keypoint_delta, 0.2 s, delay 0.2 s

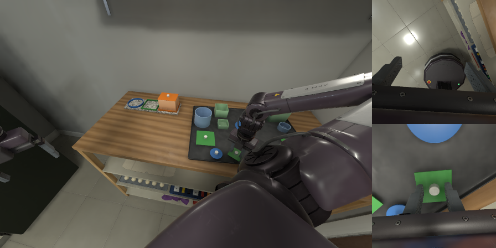R 250 528 342, 0 100 0, 75 0 -66, 36. L -492 369 192, 0 100 0, 74 0 67, 110. Base. Head -42 44. Camera 554, 0 70 72, 100 0 0

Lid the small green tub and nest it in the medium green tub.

R500500500527500477473500524 L500500500 B500500500 E501500
